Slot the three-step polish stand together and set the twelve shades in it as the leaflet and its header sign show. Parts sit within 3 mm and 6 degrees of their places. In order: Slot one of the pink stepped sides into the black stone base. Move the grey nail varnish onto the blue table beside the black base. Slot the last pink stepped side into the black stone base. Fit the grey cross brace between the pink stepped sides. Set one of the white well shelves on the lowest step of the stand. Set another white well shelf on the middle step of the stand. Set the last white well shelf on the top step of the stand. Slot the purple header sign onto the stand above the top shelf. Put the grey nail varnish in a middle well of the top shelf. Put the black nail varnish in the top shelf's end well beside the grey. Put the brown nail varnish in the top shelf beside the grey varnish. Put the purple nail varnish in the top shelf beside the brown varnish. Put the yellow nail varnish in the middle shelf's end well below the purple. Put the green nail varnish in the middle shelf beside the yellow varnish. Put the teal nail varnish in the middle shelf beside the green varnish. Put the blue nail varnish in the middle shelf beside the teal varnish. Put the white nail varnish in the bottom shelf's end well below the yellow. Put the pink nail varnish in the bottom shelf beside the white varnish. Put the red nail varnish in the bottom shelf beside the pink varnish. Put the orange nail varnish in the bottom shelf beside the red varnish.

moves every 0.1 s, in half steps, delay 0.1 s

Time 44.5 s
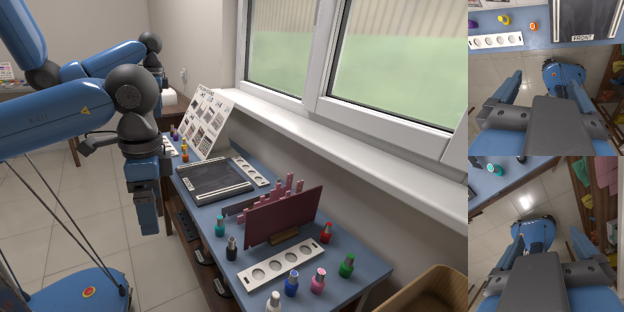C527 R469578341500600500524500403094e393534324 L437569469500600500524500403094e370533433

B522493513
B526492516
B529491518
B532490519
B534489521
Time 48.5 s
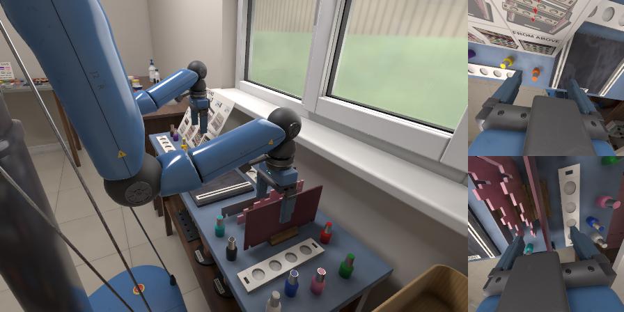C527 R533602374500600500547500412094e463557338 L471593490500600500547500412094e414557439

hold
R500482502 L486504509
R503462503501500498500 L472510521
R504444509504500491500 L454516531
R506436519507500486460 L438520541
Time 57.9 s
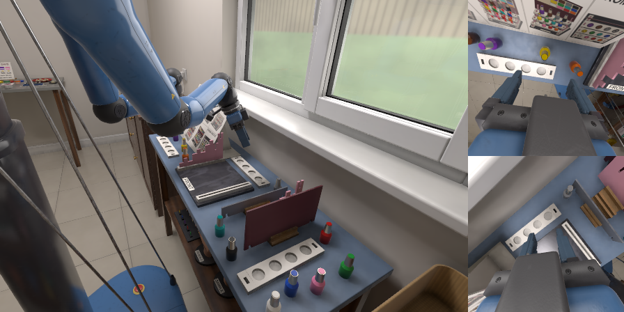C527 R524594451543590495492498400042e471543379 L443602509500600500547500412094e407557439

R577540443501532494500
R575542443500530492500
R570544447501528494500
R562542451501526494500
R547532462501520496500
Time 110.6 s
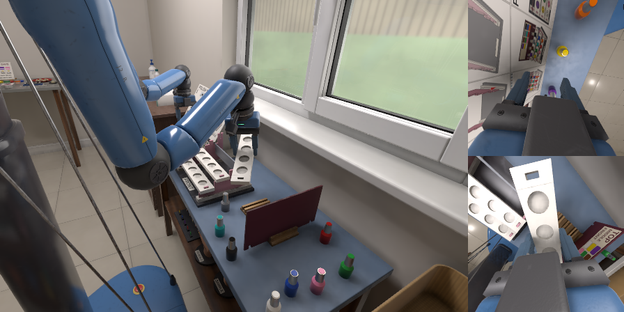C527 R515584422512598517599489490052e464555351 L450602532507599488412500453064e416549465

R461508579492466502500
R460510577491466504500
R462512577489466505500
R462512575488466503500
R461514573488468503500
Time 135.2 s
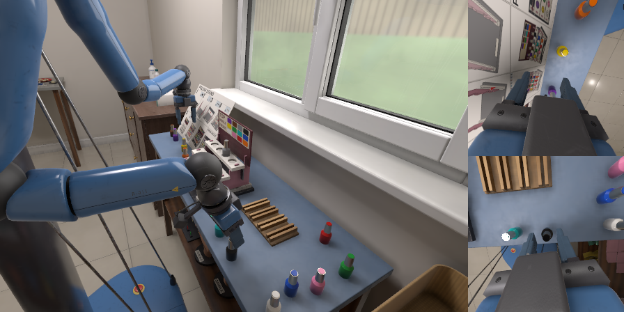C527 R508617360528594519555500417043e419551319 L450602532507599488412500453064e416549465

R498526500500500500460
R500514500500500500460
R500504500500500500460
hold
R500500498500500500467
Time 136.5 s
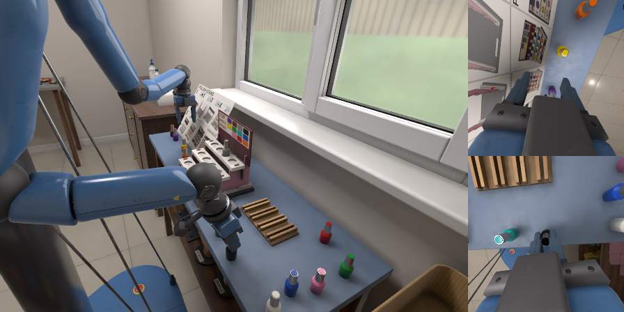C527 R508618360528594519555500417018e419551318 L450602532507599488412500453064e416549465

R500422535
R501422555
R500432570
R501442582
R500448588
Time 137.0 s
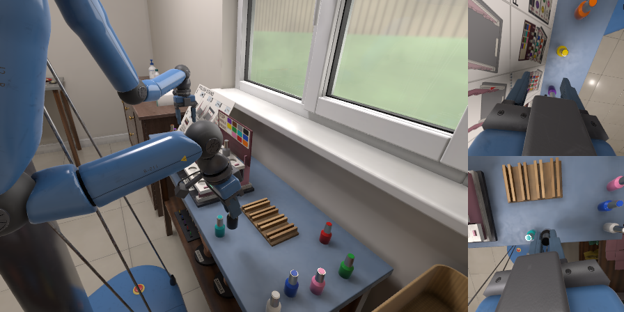C527 R508599374528594518555500417018e431554315 L450602532507599488412500453064e416549465

R499454593
R499460595 L500500500
R499464595
R498466597
R498472599
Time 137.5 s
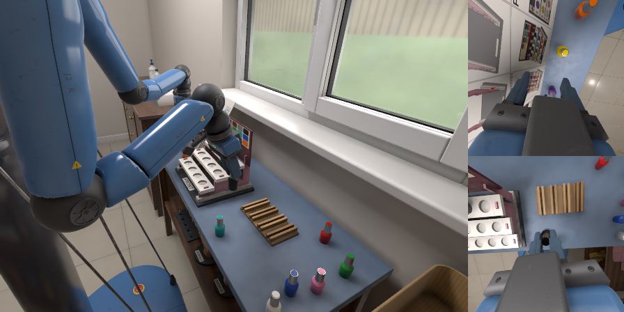C527 R508587400528594518555500417018e449558329 L450602532507599488412500453064e416549465

R500476598
R500484598
R498492599
R497504595
R499514584
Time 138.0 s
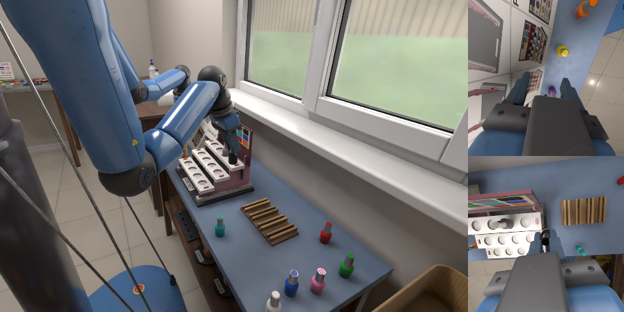C527 R508583427528594518555500417018e460556351 L450602532507599488412500453064e416549465

R500518562
R499516539502498500500
R500510516
hold
R500500498
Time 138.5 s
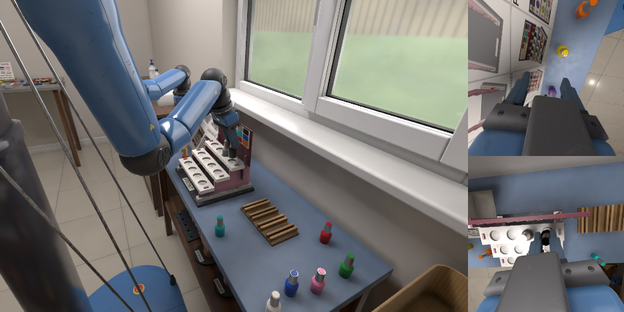C527 R508587440528594519556500417018e462554357 L450602532507599488412500453064e416549465

hold
hold
hold
R500510500
R500522500
R500526500
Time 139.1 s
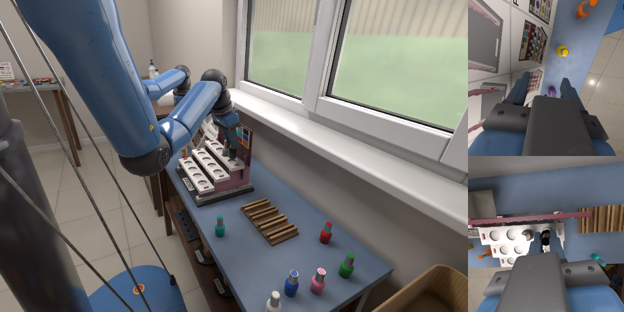C527 R508589440528594519556500417018e462554357 L450602532507599488412500453064e416549465

R500522498500500500517
R500514498
R500508500
hold
hold
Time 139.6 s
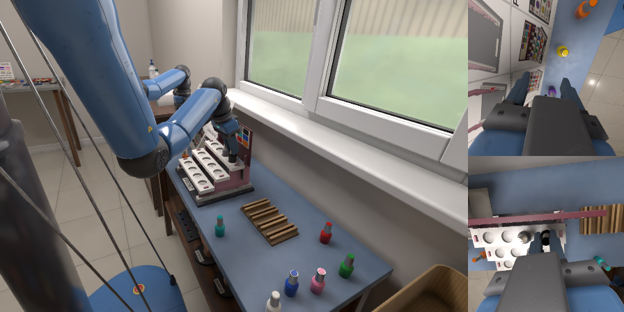C527 R508594440528594519556500417029e461555356 L450602532507599488412500453064e416549465

hold
hold
hold
R500480498 L493500506500494500478
R501458496 L487504513500486498500
R507440486 L480506521497476495500
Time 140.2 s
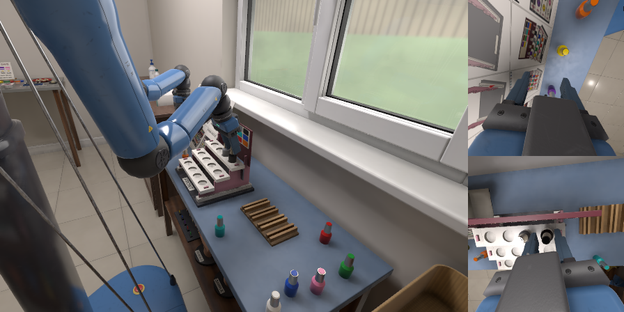C527 R508589439528594519556500417035e462554357 L449603533508599488414500449064e416549466

R514432470 L474506529497468495500
R524442443 L470506532497466495500
R533466422 L470508532496466493500
R537492411 L470508532496464493500
R538512409 L470508532497464495500
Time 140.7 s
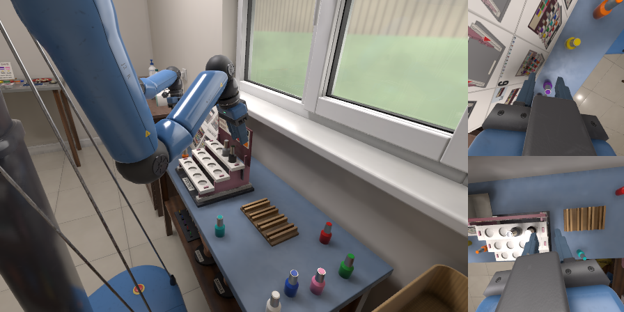C527 R515577423528594520556500417035e461556349 L441605542518598488435503424042e412547471

R537532411 L471508533497466495500
R534546418 L471508533497466495500
R532558425 L469508534497464495500
R531564429 L469510534497464495500
R528566434 L469508534496466493500
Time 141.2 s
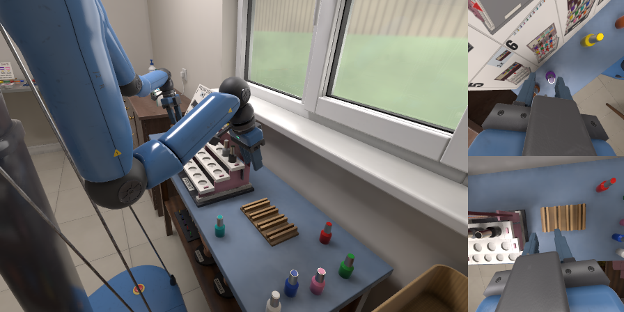C527 R524591401528594519556500417035e454558335 L433608551527596492464502407042e407544477

R524560443 L469506534496466493500
R519548457 L470508532497466495500
R512532473 L474508531497468497500
R505514486 L481506523499476496500
L485502516500484498500
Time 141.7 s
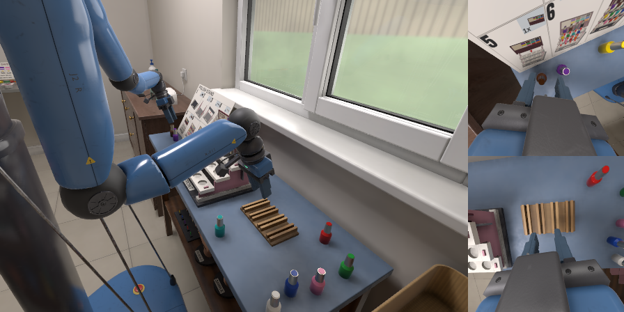C527 R528602391528594519556500417035e449558331 L426610559533594498493500400042e403540482

R500500500 L494502508
L499500502
hold
hold
L500512498
L501526498
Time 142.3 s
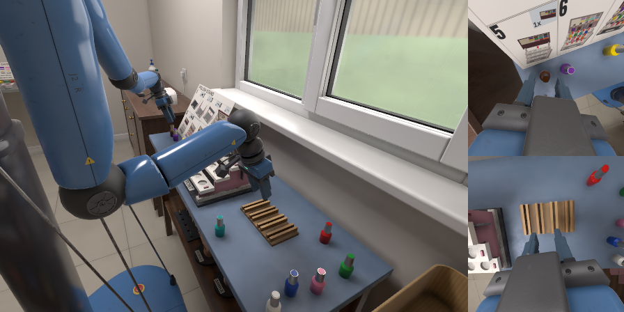C527 R528602391528594519556500417035e449558331 L425610560534594499496500400042e403540483

L501536498
L500542500
L500536500
L500524500500500500460
L500514500502500500460
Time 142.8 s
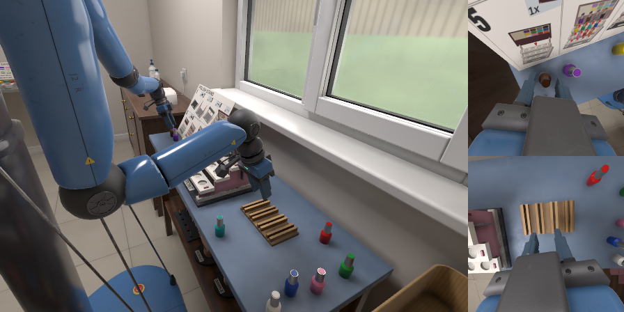C527 R528602391528594519556500417035e449558331 L425620560534594498496500400042e403537486

L498504500502500500460
L500500498500500500468
L500498500
hold
hold
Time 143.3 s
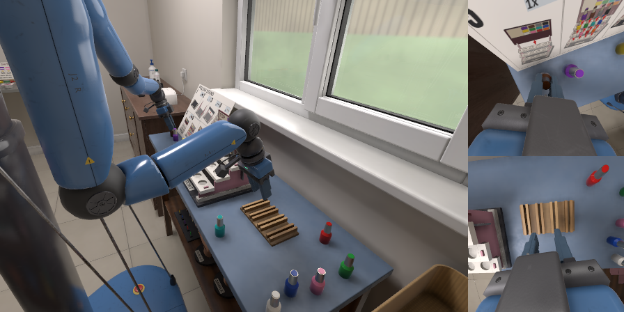C527 R528602391528594519556500417035e449558331 L425621560534594499496500400017e403537486

hold
hold
L500478500
L501452498
L507426488500498500500
L517410476
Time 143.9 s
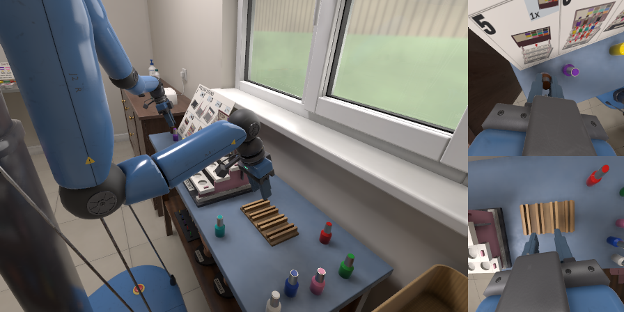C527 R528602391528594519556500417035e449558331 L426612559534594499497501400017e403541481

L529410458500496498500
L540416443498494499500
L550430433498492499500
L557442425500490500500
L559454418500490500500
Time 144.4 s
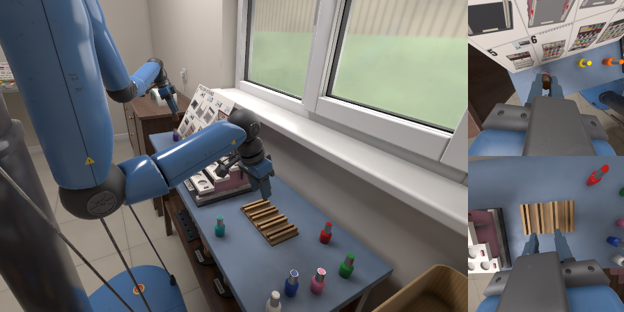C527 R528602391528594519556500417035e449558331 L437591544534594502503501400017e406550465

L563460416498490499500
L562468414498490499500
L564474413498490499500
L566480413500490498500
L564484411500490500500
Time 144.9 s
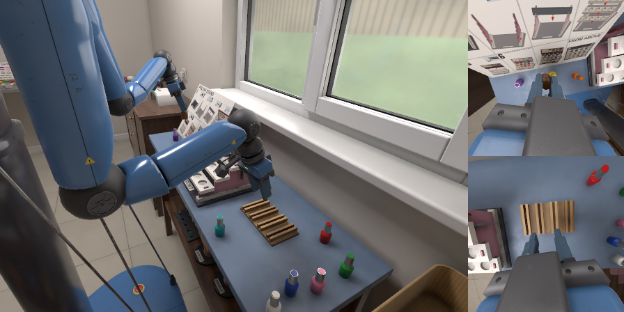C527 R528602391528594519556500417035e449558331 L454582520534594505513501401017e408556447

L564490411498490500500
L565494411498490499500
L565498411500490498500
L564502411500490498500
L564508411500490498500
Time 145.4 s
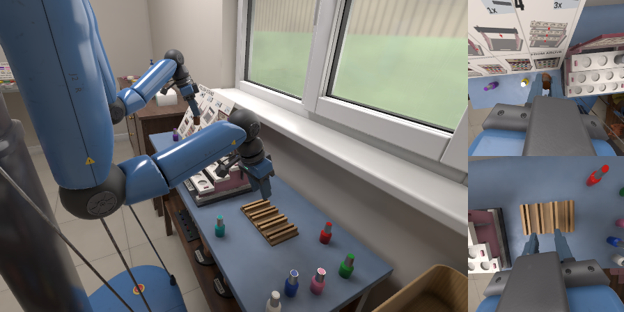C527 R528602391528594519556500417035e449558331 L471581496533594508523501403017e406558434

L564510413500490500500
L564514413498490500500
L564516413498488499500
L561520416500488498500
L556520421500488500500
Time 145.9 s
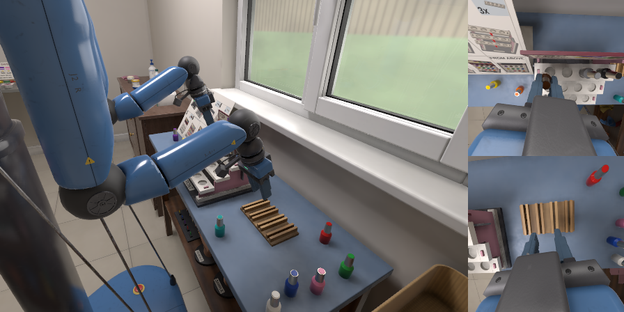C527 R528602391528594519556500417035e449558331 L489585472532594512534501406017e404558429

L544516441
L530512460
L514506480
hold
L500500500
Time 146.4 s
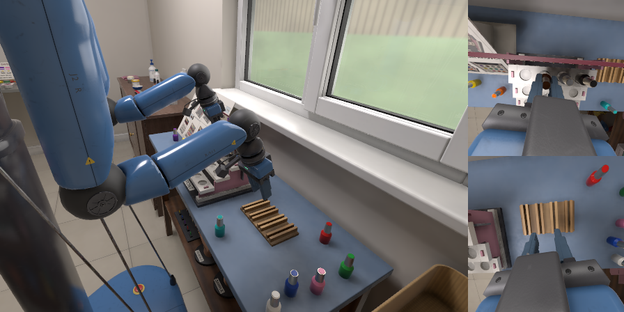C527 R528602391528594519556500417035e449558331 L495587462531594513537500407017e406558429

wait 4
L500500502
hold
L500500500
hold
hold
L500510500
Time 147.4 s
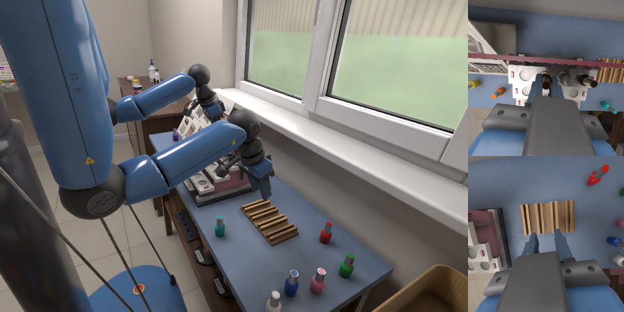C527 R528602391528594519556500417035e449558331 L496588462531594513537500407017e406558430

L500522500
L498526500
L498522500500500498517
L500514500
L500506500
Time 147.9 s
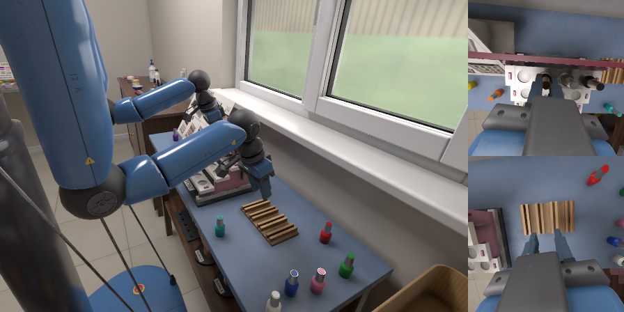C527 R528602391528594519556500417035e449558331 L495593462532594512537500407017e404558429

hold
hold
L500500500
hold
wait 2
L500478500
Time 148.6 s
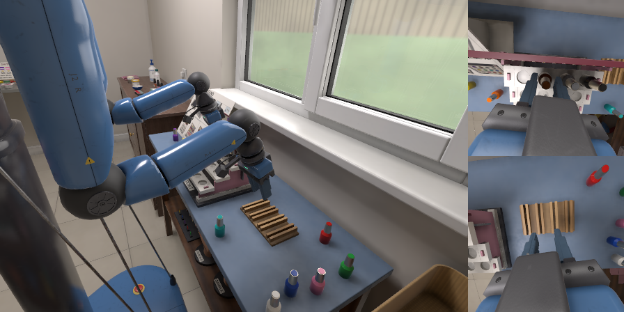C527 R528602391528594519556500417035e449558331 L495594462532594512537500407034e404558429

L499454502500498500508
L491430512
L479420525
L464432547
L450456567
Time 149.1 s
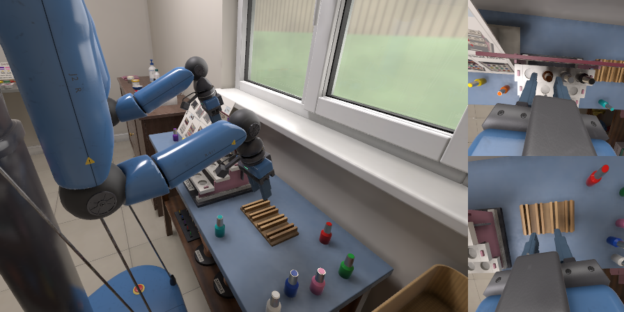C527 R528602391528594519556500417035e449558331 L492578466532594513537500407042e407558431

L440484580
L436506585
L435522583
L437530582
L439534580
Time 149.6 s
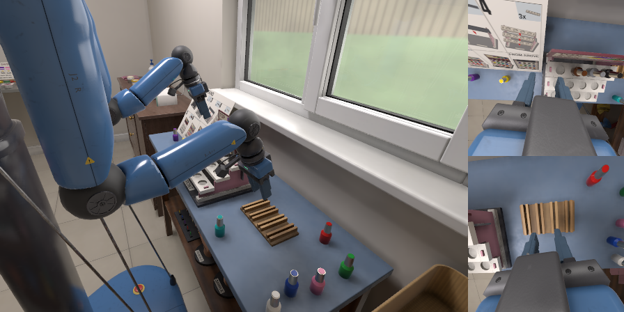C527 R528602391528594519556500417035e449558331 L476578488532594512537499407042e405558432

L440538580
L440540580
L441542582
L440542580
L440542578
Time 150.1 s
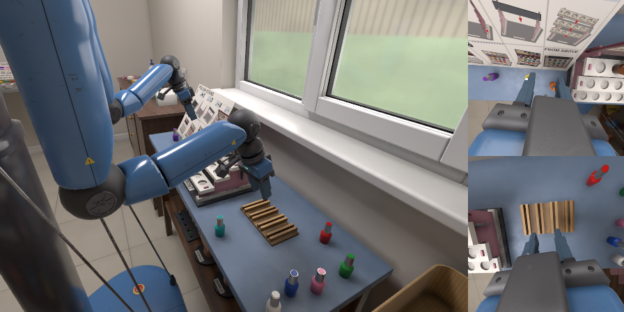C527 R528602391528594519556500417035e449558331 L459588511532594512537499407042e405558437

L440546580
L442546579
L442546577
L442548577
L445546572
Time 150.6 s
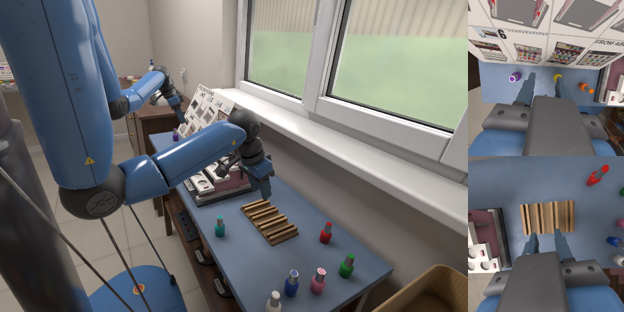C527 R528602391528594519556500417035e449558331 L443601532532594512537499407042e406556449

L448542568
L461534552
L475522535
L488510517
L497502505
